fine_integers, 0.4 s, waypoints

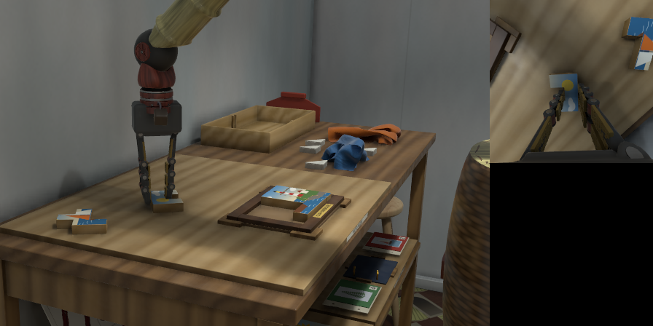R 774 -96 843, 0 -1 -100, 77 64 0, 28. Base. Camera 107 974 1226, 39 -88 -25, -91 -41 2
77401,-9620,84346,13362,28374,-73,2846,0,0,0

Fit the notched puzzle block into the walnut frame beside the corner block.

76485,-9847,87663,13853,28136,-76,1510,16,1,1
